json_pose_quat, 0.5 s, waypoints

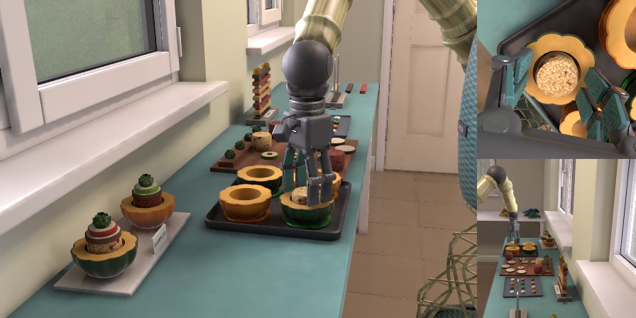R 561 296 72, 0 0 -100, 57 -82 0, 68. Camera 571 1182 431, 12 -94 -32, -99 -12 -4
{"arm": {"position": [0.561, 0.296, 0.072], "rotation": [0.000, -0.954, -0.301, 0.000], "gripper": 0.068}}

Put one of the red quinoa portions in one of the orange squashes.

{"arm": {"position": [0.547, 0.237, 0.098], "rotation": [0.000, -0.954, -0.300, 0.001]}}
